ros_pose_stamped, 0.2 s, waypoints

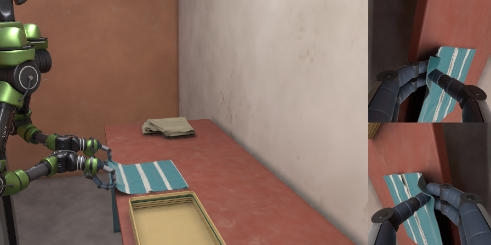R 387 -129 845, 69 -10 -72, -71 13 -69, 0, tips 0 -7 142, 12 4 144, -12 4 144. L 385 141 845, 68 11 -72, 71 14 69, 0, tips 0 6 142, 12 -4 144, -12 -6 145. Base. Camera 335 -1620 1539, 23 93 -28, 97 -24 0
right_pose: {position: {x: 0.3865, y: -0.1286, z: 0.8447}, orientation: {x: -0.597, y: 0.710, z: -0.280, w: 0.248}}
right_gripper: {position: 0.0000}
right_thumb: {thumb_x: 0.0000, thumb_y: -0.0067, thumb_z: 0.1416}
right_index: {index_x: 0.0115, index_y: 0.0037, index_z: 0.1440}
right_middle: {middle_x: -0.0115, middle_y: 0.0037, middle_z: 0.1440}
left_pose: {position: {x: 0.3853, y: 0.1406, z: 0.8448}, orientation: {x: 0.592, y: 0.714, z: 0.280, w: 0.247}}
left_gripper: {position: 0.0000}
left_thumb: {thumb_x: 0.0000, thumb_y: 0.0056, thumb_z: 0.1419}
left_index: {index_x: 0.0115, index_y: -0.0043, index_z: 0.1438}
left_middle: {middle_x: -0.0115, middle_y: -0.0062, middle_z: 0.1448}
base: {forward: 0.0000, left: 0.0000, turn_left: 0.000}

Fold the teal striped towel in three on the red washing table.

right_pose: {position: {x: 0.3867, y: -0.1286, z: 0.8485}, orientation: {x: -0.598, y: 0.710, z: -0.281, w: 0.245}}
right_thumb: {thumb_x: 0.0000, thumb_y: 0.0073, thumb_z: 0.1345}
right_index: {index_x: 0.0115, index_y: -0.0078, index_z: 0.1386}
right_middle: {middle_x: -0.0115, middle_y: -0.0082, middle_z: 0.1380}
left_pose: {position: {x: 0.3860, y: 0.1412, z: 0.8474}, orientation: {x: 0.592, y: 0.715, z: 0.280, w: 0.246}}
left_thumb: {thumb_x: 0.0000, thumb_y: -0.0087, thumb_z: 0.1342}
left_index: {index_x: 0.0115, index_y: 0.0069, index_z: 0.1384}
left_middle: {middle_x: -0.0115, middle_y: 0.0072, middle_z: 0.1382}
